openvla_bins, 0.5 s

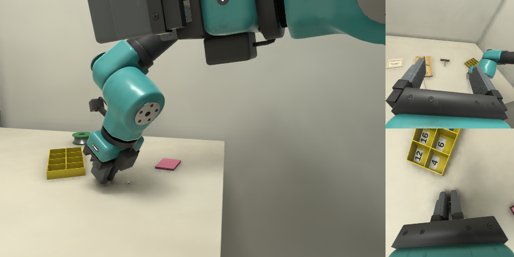R -182 88 645, -44 74 52, 60 -19 78, 9. L -43 -98 279, -92 4 40, 37 -26 89, 94. Camera 274, 3 -97 -25

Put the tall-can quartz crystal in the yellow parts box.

127 108 124 128 133 129 0 128 128 128 128 128 128 255
